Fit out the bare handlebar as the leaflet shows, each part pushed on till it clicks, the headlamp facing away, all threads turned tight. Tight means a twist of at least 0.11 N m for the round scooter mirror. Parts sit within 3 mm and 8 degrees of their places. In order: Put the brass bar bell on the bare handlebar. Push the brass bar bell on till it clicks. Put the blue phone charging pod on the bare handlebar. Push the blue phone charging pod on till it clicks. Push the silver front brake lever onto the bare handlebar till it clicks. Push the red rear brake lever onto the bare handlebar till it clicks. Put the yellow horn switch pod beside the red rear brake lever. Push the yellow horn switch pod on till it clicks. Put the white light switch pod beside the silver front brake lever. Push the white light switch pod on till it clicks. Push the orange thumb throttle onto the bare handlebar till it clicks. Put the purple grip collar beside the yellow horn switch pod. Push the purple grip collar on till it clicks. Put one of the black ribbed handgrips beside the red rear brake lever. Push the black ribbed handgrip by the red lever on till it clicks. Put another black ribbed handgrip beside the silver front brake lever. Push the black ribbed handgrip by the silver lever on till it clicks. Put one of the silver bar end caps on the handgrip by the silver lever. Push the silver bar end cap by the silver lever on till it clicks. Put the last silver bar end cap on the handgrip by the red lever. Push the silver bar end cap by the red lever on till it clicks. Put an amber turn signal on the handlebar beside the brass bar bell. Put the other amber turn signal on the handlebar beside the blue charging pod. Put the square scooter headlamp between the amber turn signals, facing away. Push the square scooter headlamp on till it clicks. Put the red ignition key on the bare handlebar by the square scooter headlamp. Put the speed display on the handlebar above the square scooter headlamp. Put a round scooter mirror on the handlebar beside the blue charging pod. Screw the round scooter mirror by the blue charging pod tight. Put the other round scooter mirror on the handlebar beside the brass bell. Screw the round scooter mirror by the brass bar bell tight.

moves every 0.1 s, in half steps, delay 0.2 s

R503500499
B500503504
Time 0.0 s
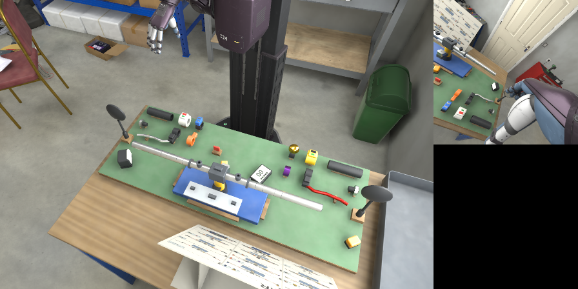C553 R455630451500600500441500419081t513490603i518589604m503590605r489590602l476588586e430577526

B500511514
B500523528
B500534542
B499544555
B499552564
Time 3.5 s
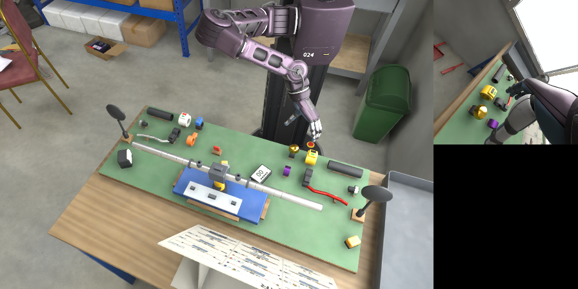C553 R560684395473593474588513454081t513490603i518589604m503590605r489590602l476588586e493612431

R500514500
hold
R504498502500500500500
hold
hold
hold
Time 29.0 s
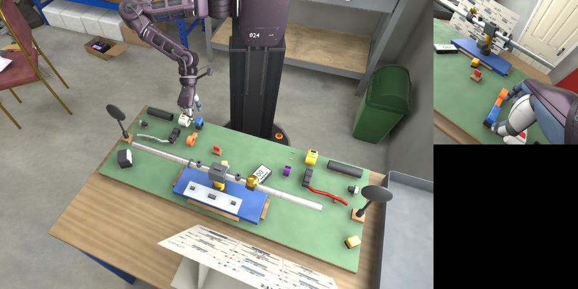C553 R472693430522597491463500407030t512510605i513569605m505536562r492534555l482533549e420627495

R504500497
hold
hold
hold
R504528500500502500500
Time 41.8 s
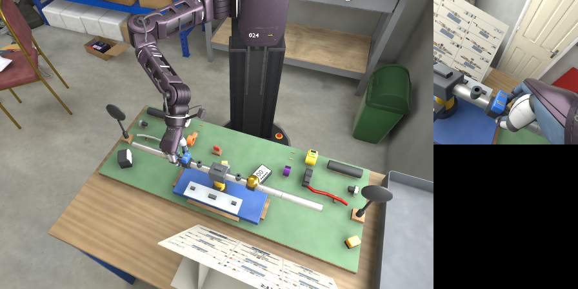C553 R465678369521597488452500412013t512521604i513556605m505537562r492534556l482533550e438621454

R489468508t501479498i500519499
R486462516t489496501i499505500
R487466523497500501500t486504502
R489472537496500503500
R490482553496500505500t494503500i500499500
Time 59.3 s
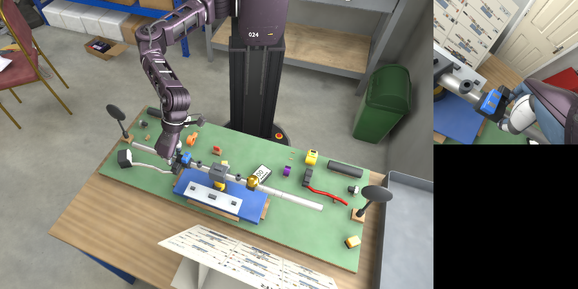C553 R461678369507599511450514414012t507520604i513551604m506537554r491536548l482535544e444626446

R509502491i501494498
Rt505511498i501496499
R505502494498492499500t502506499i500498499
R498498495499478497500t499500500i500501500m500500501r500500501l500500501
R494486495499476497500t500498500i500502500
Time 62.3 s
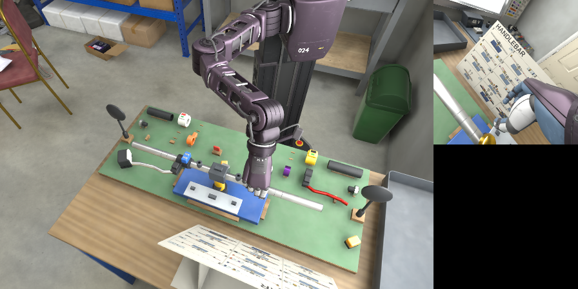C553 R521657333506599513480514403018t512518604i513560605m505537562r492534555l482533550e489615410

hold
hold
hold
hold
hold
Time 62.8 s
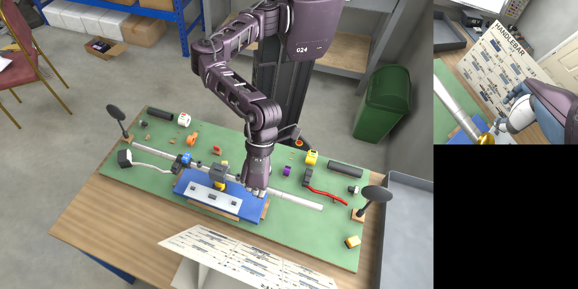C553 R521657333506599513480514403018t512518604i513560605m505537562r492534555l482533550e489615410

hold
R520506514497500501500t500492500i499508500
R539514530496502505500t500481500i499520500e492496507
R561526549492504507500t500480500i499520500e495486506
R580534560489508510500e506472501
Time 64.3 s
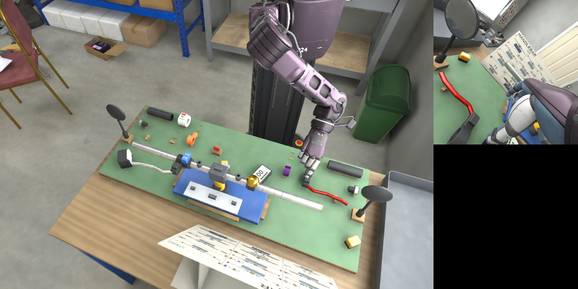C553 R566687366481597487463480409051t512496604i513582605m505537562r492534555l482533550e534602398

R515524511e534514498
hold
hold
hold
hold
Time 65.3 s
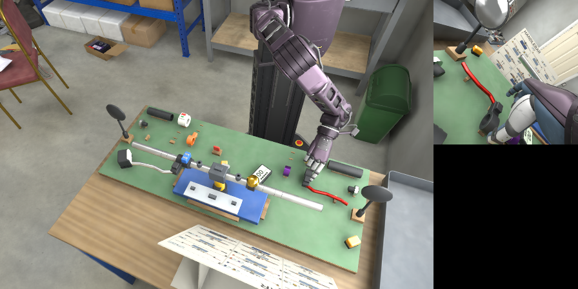C553 R570700368478597485462478410051t512496604i513582605m505537562r492534555l482533550e545612396

hold
hold
hold
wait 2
R500500500t501505500i500494500
R500502500
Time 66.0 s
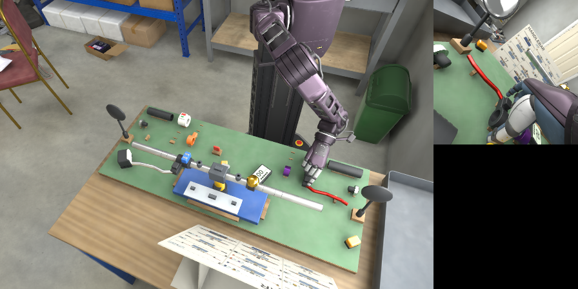C553 R570704368479597485462478410051t512496604i513582605m505537562r492534555l482533550e546615396

Rt500505500i499494500
Rt500505500i500494500
Rt500505500i500494500
Ri500499500
Rt500507500i500492500m500500499
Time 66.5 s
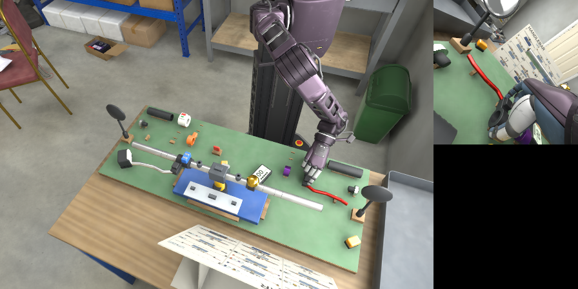C553 R569705368479597485462478410040t513503604i513574605m505537562r492534555l482533550e546615396

Rt500515500i501484500m500500497r500500498l500500498
Rt501522499i502476498l501500498
R502496501i502478498m500500497r500500497
R501476503t502523498i502478497m500500497l501500498
R500456500r500500498
R501450494m500500497r500500498l500500498
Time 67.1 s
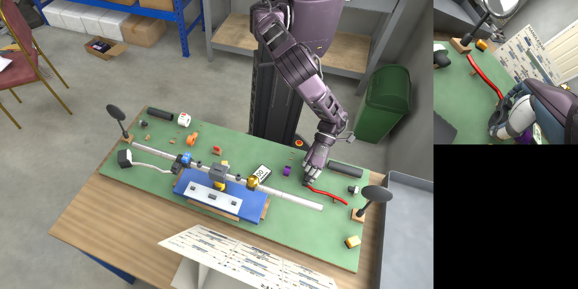C553 R570704368479597485462478410038t513504605i513572605m505537559r492534553l483533548e546614396

R500456482
R500462458m500500498r500500498l500500498
R503466433m500500498r500500498e494482504
R511466412e502496501
R522464402m500501498r500501498l500501499e495518496
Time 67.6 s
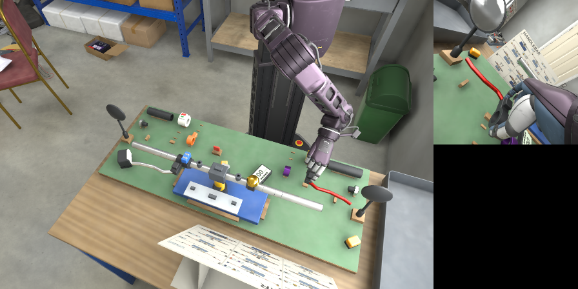C553 R569694362478597485462478410038t513504605i513572605m505537555r492533550l482533545e542607397

R530462399e507528494
R532460404e515532496
R523456414e515530496
R505458425r500501499l500501499
R485458433
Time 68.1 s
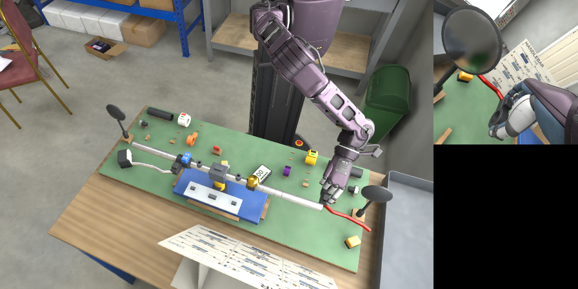C553 R575686339478597486462478410038t513504605i513572605m505538553r492534548l482534544e544611396

R471462440497498501500e486516498
R465472461
R468486483r499501499
R484490497
R495494502
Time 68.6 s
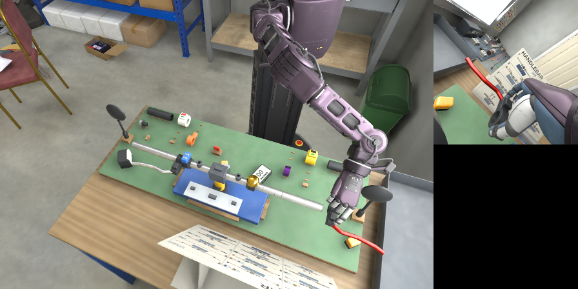C553 R570676323478596485463478410038t513504605i513572605m505538553r492535547l482535543e541615395

R501498503
hold
hold
hold
hold
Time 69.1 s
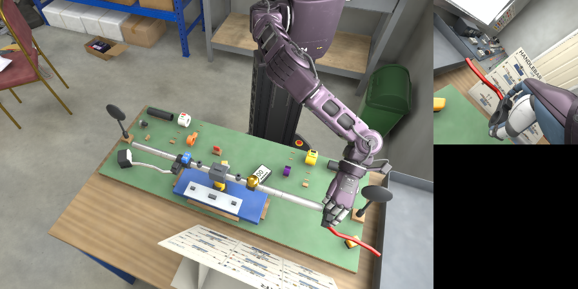C553 R568676322478596485463477410038t513504605i513572605m505538553r491536547l482535543e541615395

hold
R496496503499498488500
R492496503497496479500
R489496504497496483500e454502498
Re474510499
R497498505
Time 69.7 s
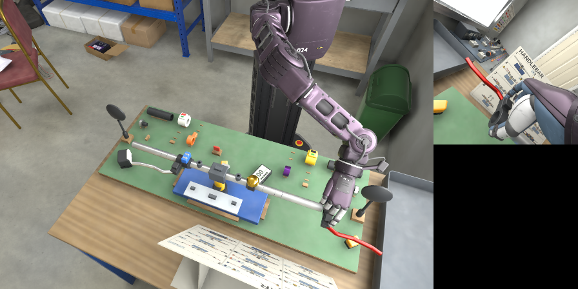C553 R567675322488598483462480410038t513504605i513572605m505538553r491536547l482535543e534614395

R497498505500500500500
R496496505
R493498506
R493498506
R493498506
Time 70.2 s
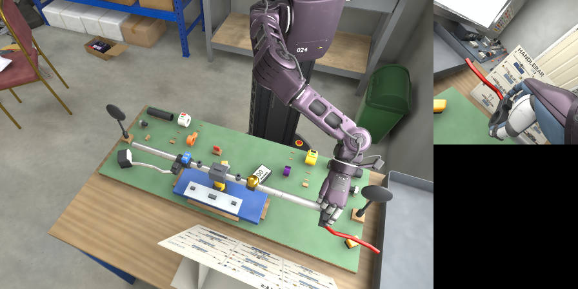C553 R566675323488598483462480409038t513504605i513572605m505538553r491536547l482535543e531615395

hold
hold
hold
R501498503
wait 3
R475498515t502521498i501480498
R445498527497500501500t501519498i500482498
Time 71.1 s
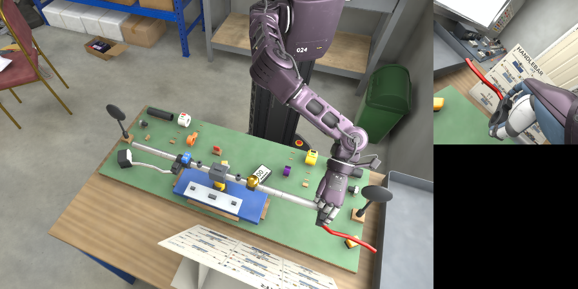C553 R564675323488598483462480409038t513504605i513572605m505538553r491536547l482535543e530614395

R417498540495500502500t501517499i500483499
R406496544495500502500t501516499i501484499
R403496547495500502500t501515499i502486499e406480531
R403498545t500515499e410482537
R408498545496500503500t499514499e414488541
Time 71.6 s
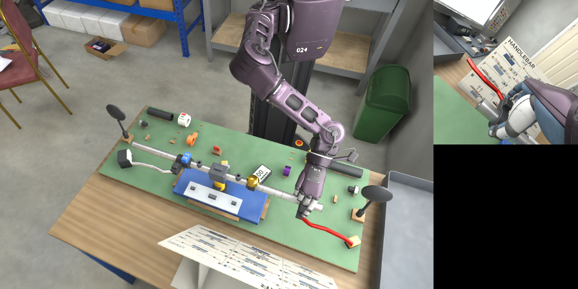C553 R550675329487597481463477410039t514504605i512572605m505538553r491536547l482535543e515611398

R411498544496500503500i501487500e417496545
R427496536t500514500
R449498524497504501500
R478498514497518496500i500487499
R498498504496532494500
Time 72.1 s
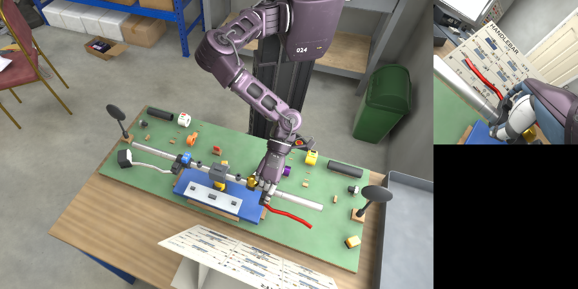C553 R526675340486596477463474411039t513504604i513572606m505538553r491536547l482535543e492609409

R510498498495540491500
R510498498496542489500t504513500e535502477
R511498501496542489500t509513500e539494479
R508500502495538491500t503511500e543486480
R505502503496524494500i500488499e530488488
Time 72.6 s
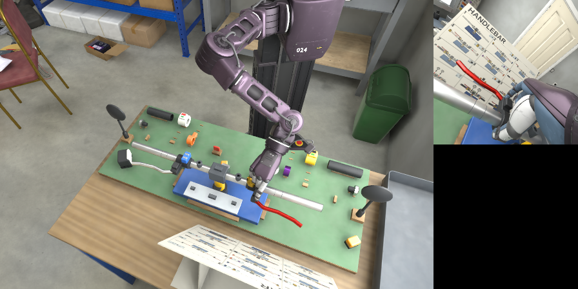C553 R525675340487597478438475426033t511509605i513571605m505538553r491536547l482535543e498609405

Rt503507500
Rt506507500
R502502505t507507500
hold
R501498503500500500500t507507500
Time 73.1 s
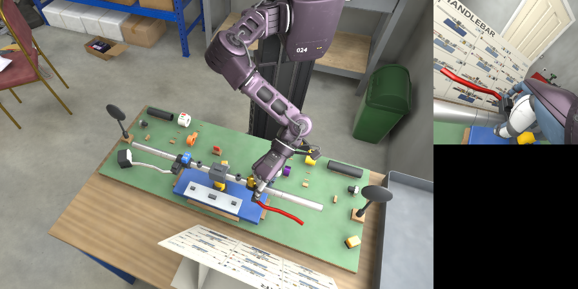C553 R525675340487597478428476436033t508509604i515572606m505538553r491536547l482535543e502608404

hold
Rt508507500i498488499
R503500504
Rt507508500
Rt507508500
hold
R503504504500504500500t508508500
R504506506e511496496
R504506506500504500500
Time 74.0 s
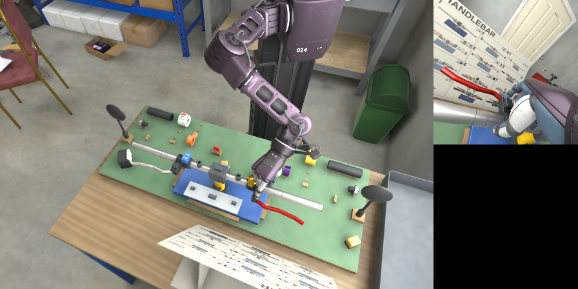C553 R525675340487597478428476435033t509509604i514571605m505538553r491536547l482535543e502607404

hold
Rt508506500
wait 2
R500504504499498502500
R495504506503472508500i498487499
R492504507507444514500t508507500
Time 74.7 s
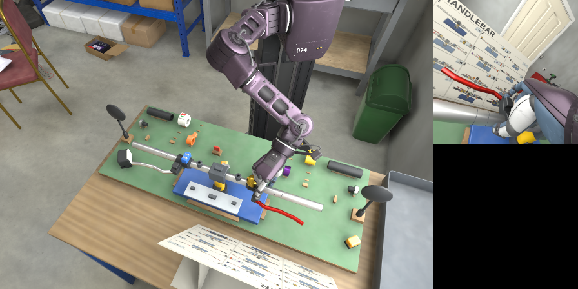C553 R526675340487597478427475436033t510509604i514573605m505538553r491536547l482535543e502607404

R490504506508440515500t505507500e443504531
R489502504505452513500t499507500e447518528
R495502502503472508500t495507500i501488500e468518516
Rt494512499i502485499
R499502502t491512499
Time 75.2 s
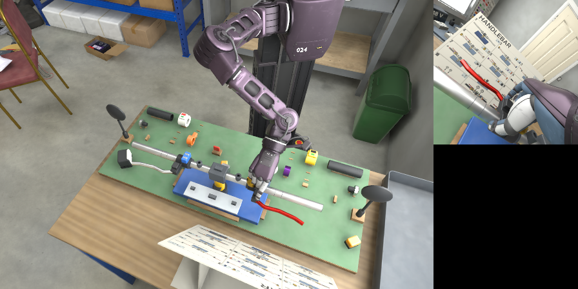C553 R524675340486596477457473414033t518509605i511570605m505538553r491536547l482535543e493607409

hold
Rt491512498
R497502501501494503500t495506500i501493500
R498502499502482505500t501500500i499500500e482514509
R502500496503472508500t501498500i500502500e473524514
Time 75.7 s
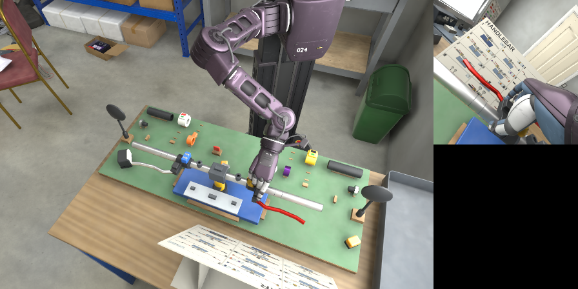C553 R524675340486596477462473411032t518509605i511570605m505538553r491536547l482535543e491608410

R504500497502468510500t499499500e473526514
R505500498501474507500
R503500499500486504500
R502502501
Rt496501500
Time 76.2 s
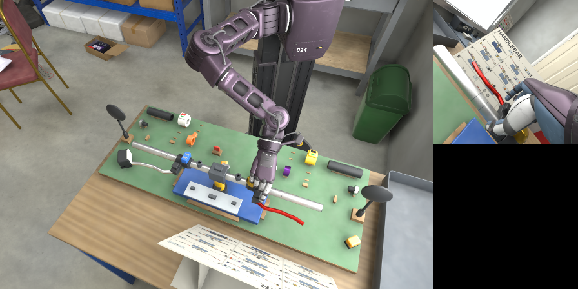C553 R525675339486596476482474405035t521507605i511571605m505538553r491536547l482535543e487612412

Rt495501500
hold
R499500502502498501500t491500500i501491500m500499509r500498509l501498507
R501504503505496498500t492499500i501488500e494508504
R500506504510496498500i501488500
R498506504511498496500t494502500i501500500r500500502l500500502e491514505
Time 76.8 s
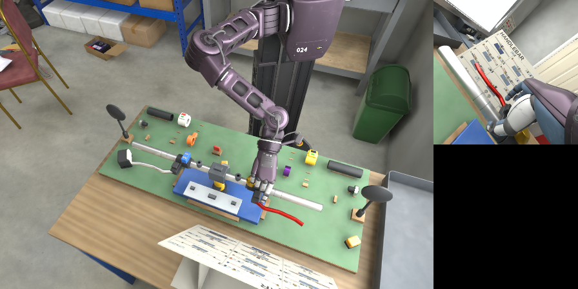C553 R525675339486596476483474405034t520507605i512570605m505537555r491535548l482534544e487612412

R496504503512500497500t495509499i501495499m500500499r500500499l500500499
R496506503513500495500t495514499i501491498m500500497r500500497l500500498
R498506504512500494500t495514498i501489497l501500498
R497504501512498494500t495514498i501491498m500500497r500500498l501500498
R496504498511498496500t496513498i501494499m500500497r500500498l501501498
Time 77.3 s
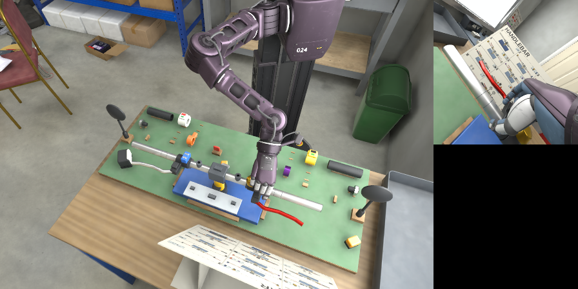C553 R526676340489598486483484403022t518512604i513557605m505537560r491534554l482533549e486614412

R496504498511500496500i500496500r500500498
R496504498508500497500t496512498i500497500m500500497r500500498l500500498
R497504496505500498500t496513498i500496499r500500498l500500498
R497502496m500500498r500500498
Ri500496499m500501498r500501498l500501498
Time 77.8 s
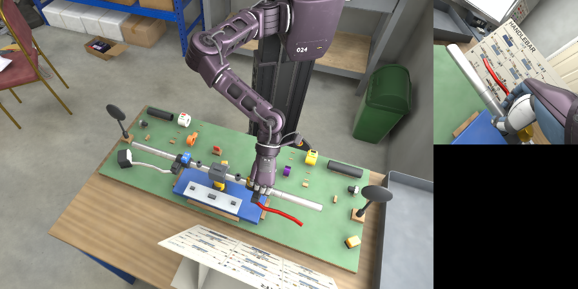C553 R526677341494600495483494402012t518517604i514548603m505537556r492534551l482533546e487613412

hold
hold
R489502499500508500500r500501499l500501499
R481502502500518500500
R472502507498524499500t495513497r500501499
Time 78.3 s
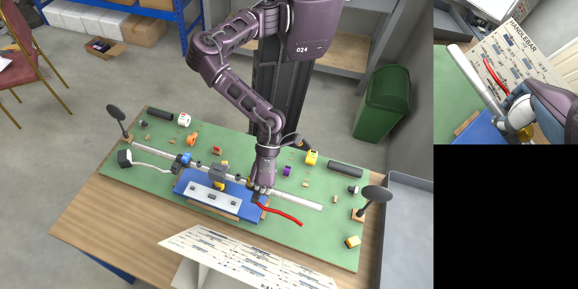C553 R526677341494600496483495402012t518518604i514548603m505538553r492534548l482534544e487613412

R464504510497524501500t493513497r500501499
R466504511499500502500
R470504508503472504500t494513497
R472504507501478503500
R471504506501506503500
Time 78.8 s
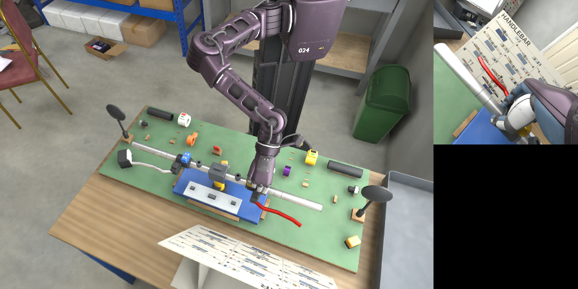C553 R525677342495600496479495402011t522519604i515548604m505538553r492536547l482535543e484614414

R471504506501518503500
R471504504501514503500
R482504500
R495504496501510503500
R499504493
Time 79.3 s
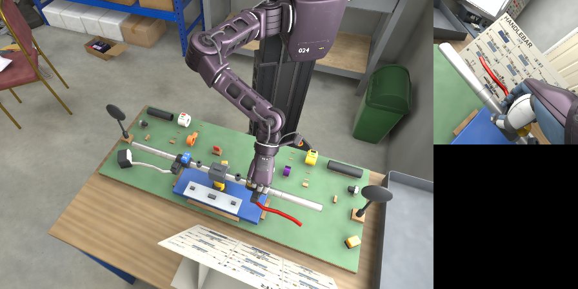C553 R525677342495600496476495403011t521519604i515548604m505538553r492536547l482535543e485614413

hold
R493504497t496512498
hold
hold
R500500496500514500500t498508499i501498500e513494491
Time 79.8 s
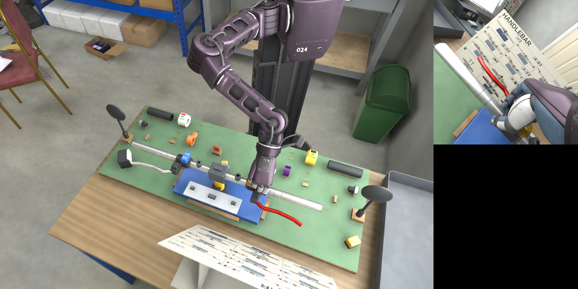C553 R525677341494600497472495404012t519518604i514547603m505537553r492536547l482535543e487614411

R506494492498526499500t500501500i500499500
R510480494498522499500t501499500i500502500
R512466499t502498499i499504500
R519462511
R528472524t499500500i500507501m500500502r500500501l500500501
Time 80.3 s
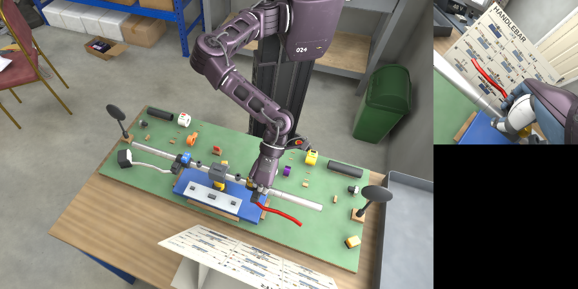C553 R526675340495600497460495408015t518515605i514548603m505537553r492536547l482535543e490613409

R544488543500500500500t496503500i499508501m500498503r500497503l501498502e507484499
R561506558501500498500i499507501m500499506r500498505l500498504e519478493
R579524573t496502500i499505501m500500505r500499503l500499503e531474486
R590534585504500497500m500500505r500500502l500500502e551474476
R599540591504500497500m500500504r500500502l500501503e572468470
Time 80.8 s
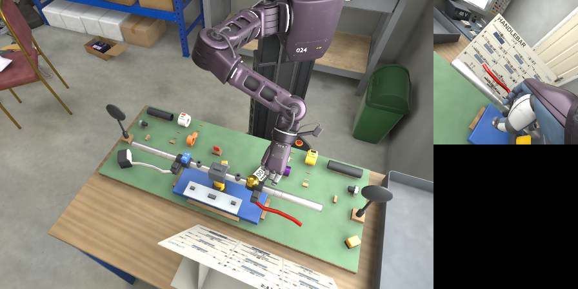C553 R536672349495600497460495408017t515517604i513558605m505536557r492534551l482533546e492608409

R599542591502500496500i500501500m500500502e592462468
R599544591502500496500m500500502r500500502l500500501e610464468
R597544590504500495500t499501500r500500502l500500501e626472473
R590544585r500500502l501499501e619490477
R579542575502500496500m500501500r500500502e602514482
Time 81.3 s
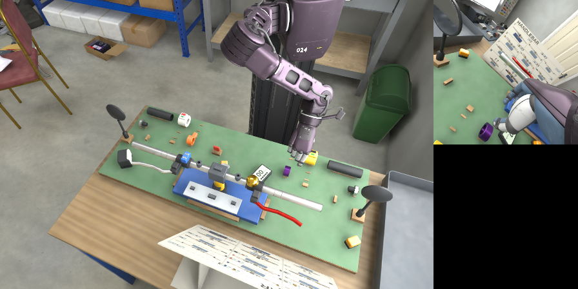C553 R562684374498600499461498408018t513518604i512561605m505536562r492534554l481534549e519599401

R558540554e571530485
R535536534e547534489
R516524517
hold
hold
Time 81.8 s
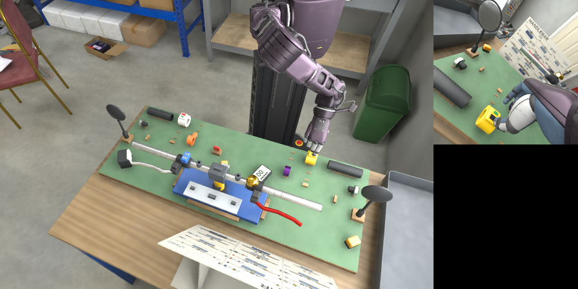C553 R575693386500600499461499408018t513518604i512561605m505537562r492534556l482533550e536604397

R502498501
hold
Rt500499500i500501500m500500501
Rt500493501i501508501m499501510
Rt500483501i502517501m498512529
Rt500476500i503521500m498536540
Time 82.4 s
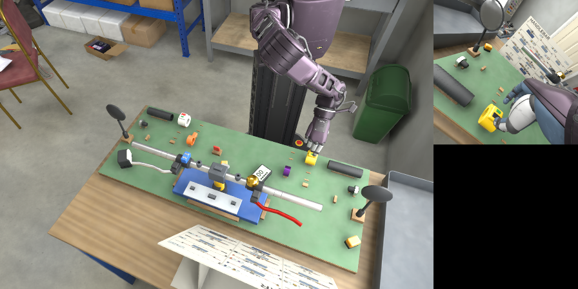C553 R575693386500600500461500408021t512517605i513563606m505536565r492534556l482533550e536604397

Rt500478498i506519498m499548532
Ri506512498m502541514
Rm502523501
hold
hold
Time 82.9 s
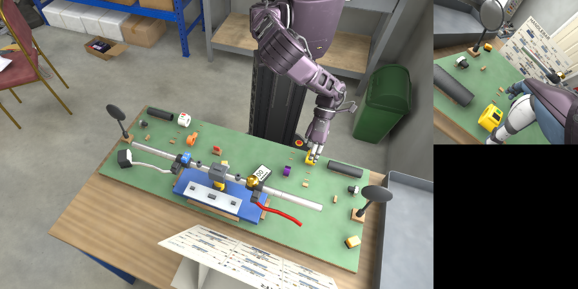C553 R575693386500600500461500408081t512491604i519588605m504584606r492534556l482533550e536604397

R502506501t500511501i500488501m500487500
R502514501
R502518501t500507500i500490500
R502516501t500504500
R502516501t500506500i500498500m500497500
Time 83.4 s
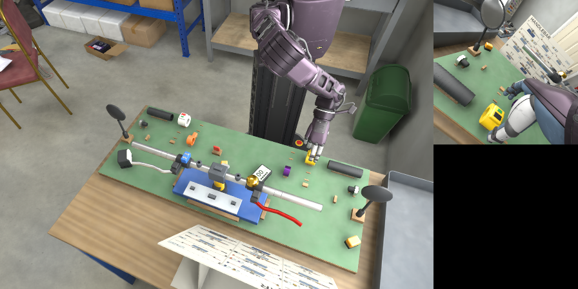C553 R575695386500600500461500408064t512500604i520577605m505577605r492534556l482533550e536606397

R502514501t501518500i499492500m500492499r500500498l500500498
R502514501t500501500i500499500m501500500r499500500l500500501
R502516501i500502500m500503500r500500501l500500501
R501516503r500500501l500500501
R501516503i500502500
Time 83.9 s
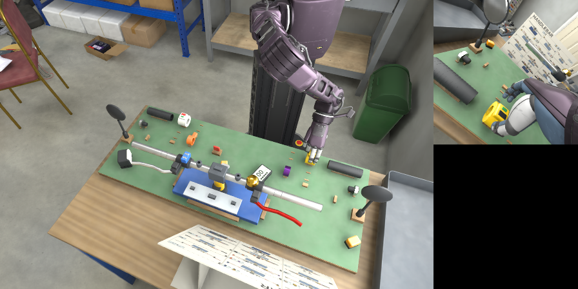C553 R575699386500600500461500408051t513509605i520572605m505573605r491533555l482533550e537609396

R501514503
R502516501
R502516501
R501516503
Re504504500
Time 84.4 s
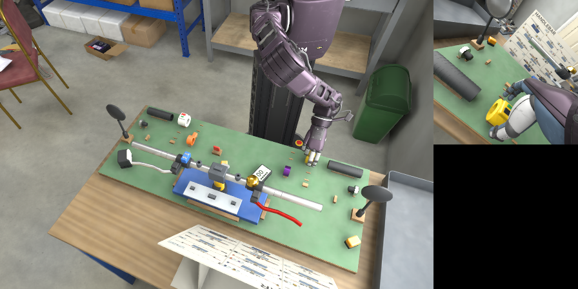C553 R575704386500600500461500408060t512503604i520576605m505576605r492534556l482533550e538613395

hold
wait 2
R502500501
Rt500505500i500496500m500495500
R502502501
R501502503t500505500i500496500m500495500
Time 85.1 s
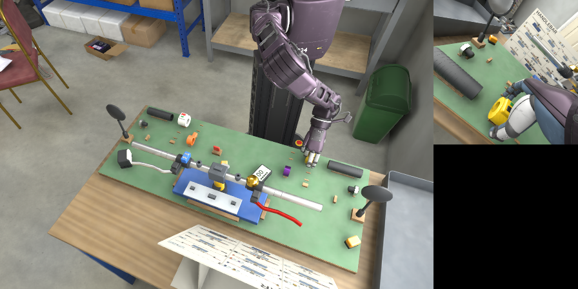C553 R575705386500600500461500408060t512503604i520575605m505576605r492534556l482533550e538614395

R501502503t500505500i500495500m500495500
Rt500504500m500495500
Rt500504500i500495500m500495500
Rt500504500i500495500m500495500
Rt500499500i500495500m500501500
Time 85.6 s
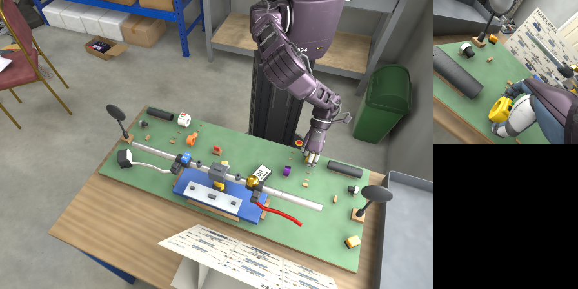C553 R575705386500600500461500408046t512510604i520569605m505568605r492534556l482533550e538614395

Rt500505500i500498500m500498500
Rt501517498i499494499m500493499r500500498l500500498
R502492501t502529494i499488498m500487497
R503478499t503531492i499486497m500486496r500500497l501500498
R502470487t503531491i499483496m500484495l501500498
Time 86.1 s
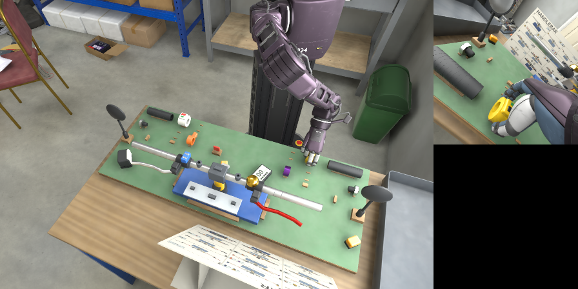C553 R575705386500600500461500408042t512512605i520566605m505566605r492534555l482533549e538614395

R501470474r500500498
R499474451r500500498l500500498e485474504
R502478426i498484497r500500498l500500498e475490501
R502474408e467502500
R502470402r500500498l500501498e476504500
